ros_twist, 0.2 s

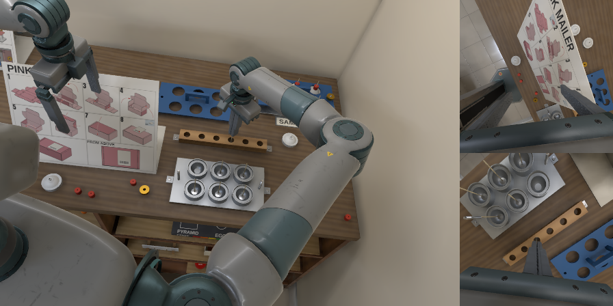R 676 -143 77, 0 0 -100, 50 87 0, 1. L 435 201 290, -1 0 -100, 100 0 -1, 128. Base. Camera 25 -244 950, 54 8 -84, 32 -94 12

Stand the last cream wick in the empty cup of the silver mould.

right_twist: {linear: {x: 0.001, y: 0.002, z: 0.054}, angular: {x: 0.00, y: 0.00, z: 0.00}}
right_gripper: {position: 0.000}
left_twist: {linear: {x: 0.000, y: 0.000, z: 0.000}, angular: {x: 0.00, y: 0.00, z: 0.00}}
left_gripper: {position: 0.128}
cmd_vel: {linear: {x: 0.000, y: 0.000}, angular: {z: 0.00}}
